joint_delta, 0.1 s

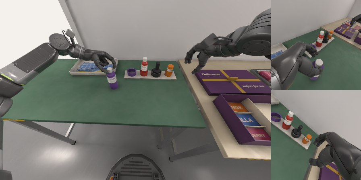R joints 126 63 -94 118 -106 71 -127, 514 -242 1033, 18 2 -98, 98 10 18, 51, tips 15 14 125, 24 79 125, 7 79 125, -10 40 66, -22 39 59. L joints 93 51 -73 82 126 -62 9, 554 152 984, -37 -62 -70, -86 52 0, 45, tips 15 -17 124, 23 -77 125, 7 -77 125, -10 -40 65, -22 -39 60. Torso joints 192. Base. Camera 152 3 1273, 66 2 -75, 3 -100 0

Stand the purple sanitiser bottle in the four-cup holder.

R501500500500501501500499t500500500m500500500r500500500l501499499 L545504466534439507522501t500500500i500500499m500500500r500500501l501500500 B500500500
